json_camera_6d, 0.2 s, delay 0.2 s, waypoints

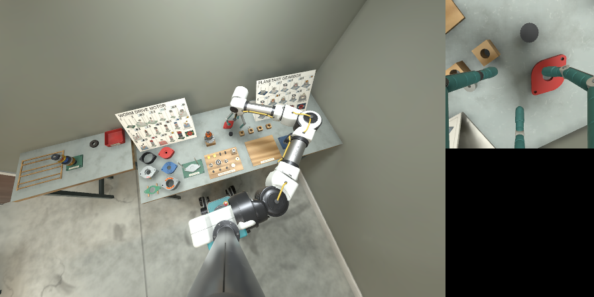R 98 -188 1091, 1 36 93, -68 -69 27, 79, tips 0 -46 199, 40 23 200, -40 23 199. Base. Camera 1013, 0 -36 -93
{"arm": {"position": [0.098, -0.188, 1.091], "rotation": [-0.737, 0.633, -0.236, -0.675, -0.686, 0.272], "gripper": 0.079, "thumb": [0.000, -0.046, 0.199], "index": [0.040, 0.023, 0.200], "middle": [-0.040, 0.023, 0.199]}, "base": [0.000, 0.000, 0.000]}

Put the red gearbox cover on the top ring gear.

{"arm": {"position": [0.042, -0.197, 1.119], "rotation": [-0.787, 0.576, -0.223, -0.617, -0.733, 0.285], "gripper": 0.085, "thumb": [0.000, -0.049, 0.199], "index": [0.041, 0.024, 0.200], "middle": [-0.041, 0.024, 0.199]}, "base": [0.000, 0.000, 0.000]}
